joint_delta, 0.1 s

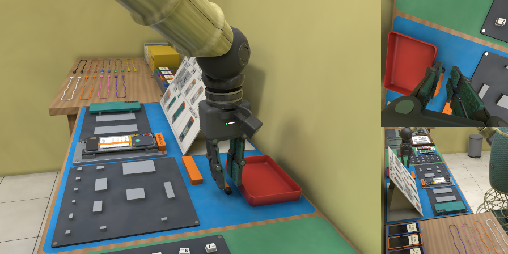R joints 137 21 28 93 -43 -54 126, 821 -189 49, 9 0 -100, -99 4 -9, 21. Torso joints 421. Camera 603 -649 359, 28 88 -39, 96 -29 2

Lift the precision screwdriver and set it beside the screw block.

R500499500500501499500500
